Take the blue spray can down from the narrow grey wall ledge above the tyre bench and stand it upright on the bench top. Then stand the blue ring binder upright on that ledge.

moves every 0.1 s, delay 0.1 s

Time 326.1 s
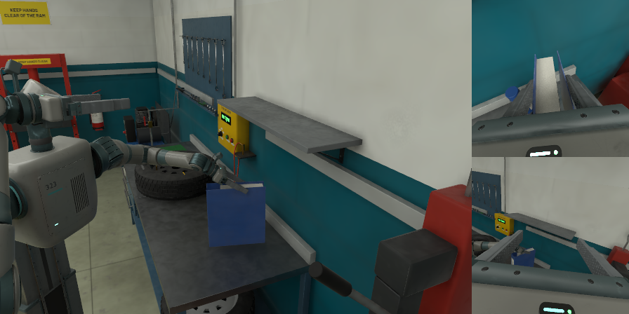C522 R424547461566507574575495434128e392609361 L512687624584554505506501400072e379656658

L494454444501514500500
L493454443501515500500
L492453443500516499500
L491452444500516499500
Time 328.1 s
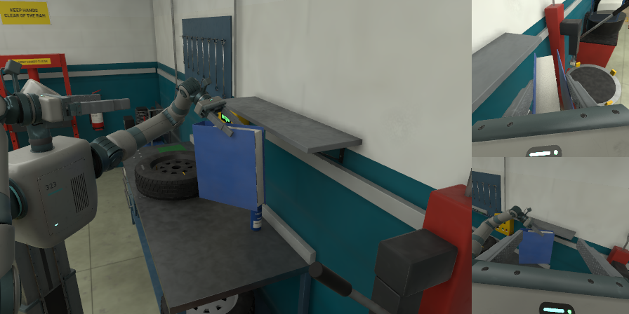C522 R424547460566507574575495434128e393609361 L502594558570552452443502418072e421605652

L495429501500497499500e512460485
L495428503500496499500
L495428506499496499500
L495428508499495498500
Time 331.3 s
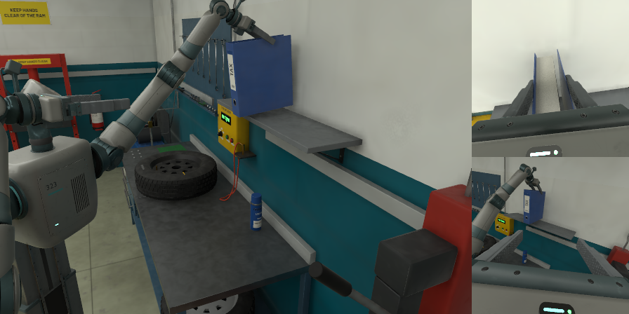C522 R424547460566507574575495434128e392609361 L537520646579549536540503408072e428552621

L497502497499500500500
L499507498499500499500
L503509500
L507506503
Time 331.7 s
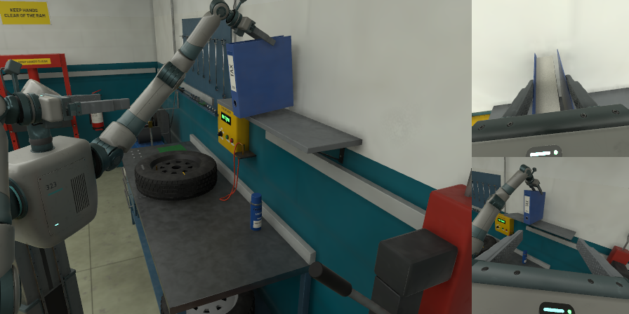C522 R424547460566507574575495434128e392609361 L537521646580549536540502408072e428554623

L511503505
L513504506
L513503506
L511503506
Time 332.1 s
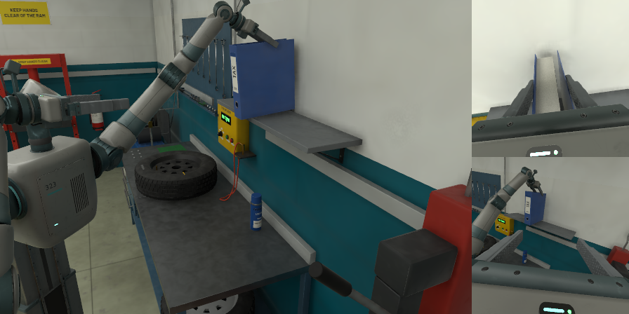C522 R423547460566507574575495434128e392609361 L541523648580549535539502408072e431554621

L506502505
hold
L497499501
hold
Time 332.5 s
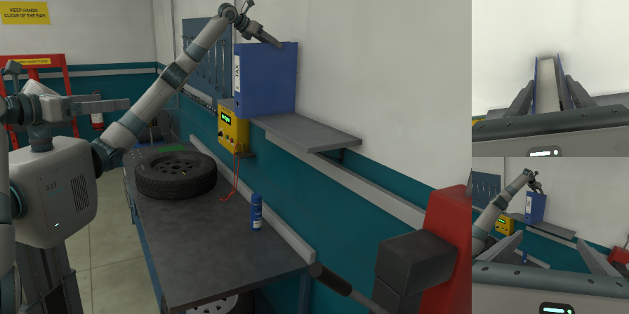C522 R424547460566507574575495434128e393609362 L545524649580549535539501408072e433553618

L496499500500500500500
hold
hold
hold
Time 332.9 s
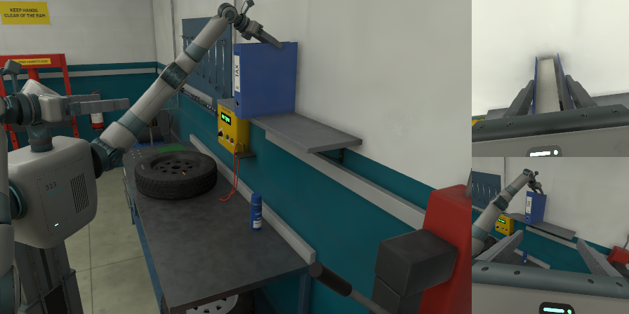C522 R424547460566507574575495434128e393609362 L545524650580549535540501408072e433553618

L497501500501500499533
hold
hold
hold
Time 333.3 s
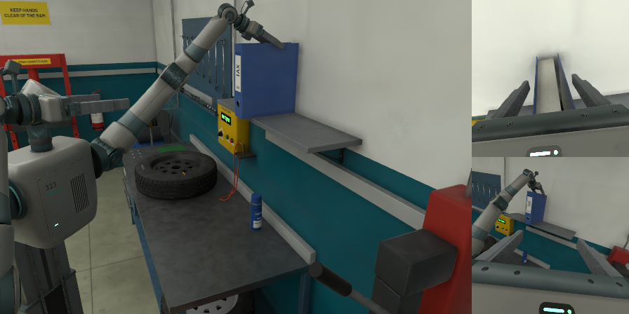C522 R423547460566507574575495434128e393609362 L545525650580548535540502408105e433554619

L497499498500500500508
L488493494
L476486489
L463479485e486499510
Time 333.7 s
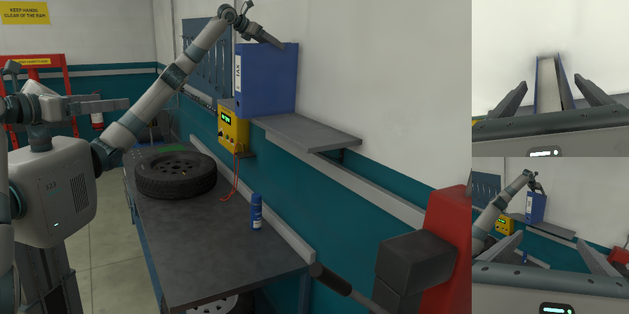C522 R424547460566507574575495434128e393609362 L544525649580548535540502408113e432554620

L454476481500500498500e484501515
L449478479501500496500
L447483478502500495500
L444487476503500493500
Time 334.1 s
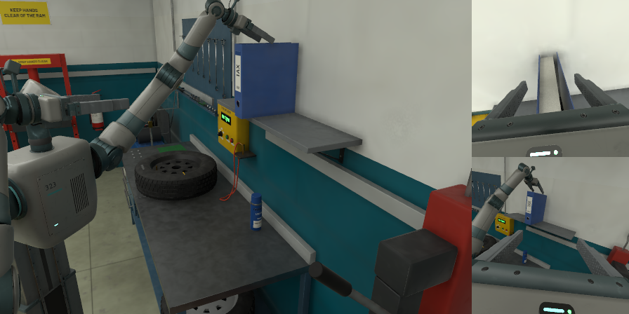C522 R423547460566507574575495434128e393609362 L531518643581546536540501408113e426555626

L440490474503500491500
L437491473504500489500
L437492473504500489500e484520524
L442492475503500490500e488516517
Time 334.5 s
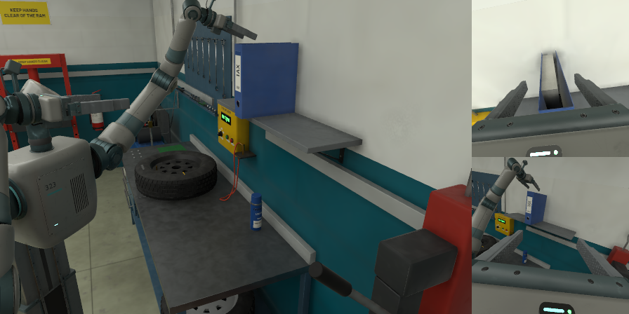C522 R424547460566507575575495434128e393609362 L511514635585536538540501408113e417561637

L450493478503500492500e491510511
L462494483502500494500e493505507
L473496488502500496500
L484498493
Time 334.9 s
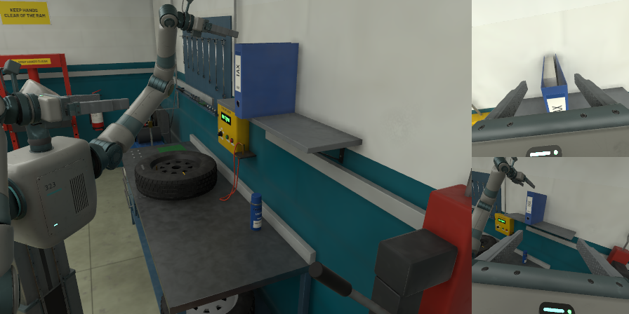C522 R423547460566507574575495434128e393609362 L494512628589524539540500409113e413566642

hold
hold
hold
hold
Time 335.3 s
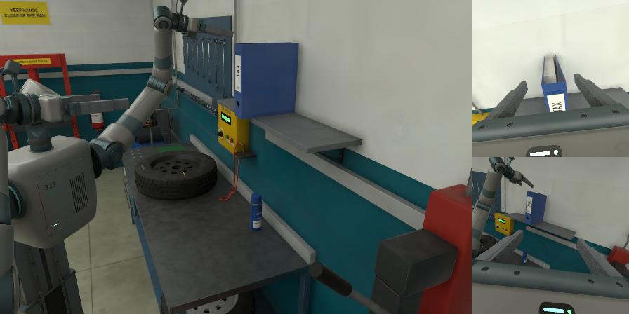C522 R424547460566507574575495434128e393609362 L490511626589522539540500408113e412567643

hold
hold
hold
hold
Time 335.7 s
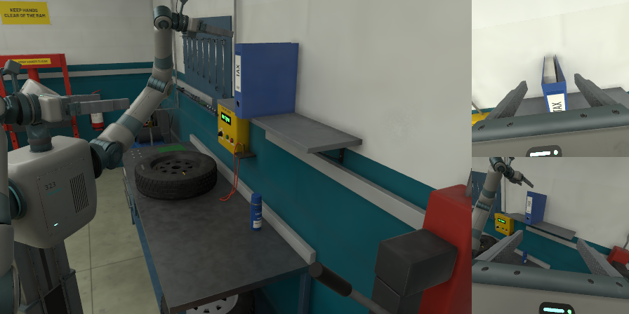C522 R424547460566507574575495434128e393609362 L490511626589522539540500408113e412567643

hold
hold
hold
hold
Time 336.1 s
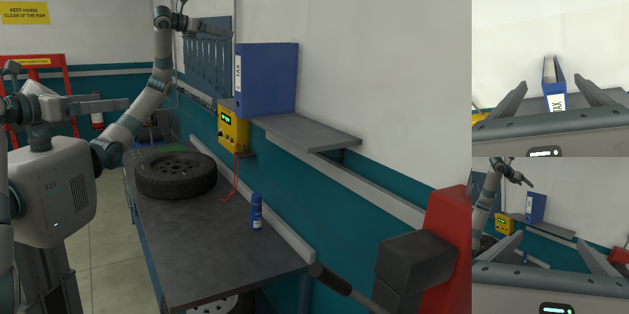C522 R424547460566507574575495434128e393609362 L490511626589522539540500408113e412567643

done
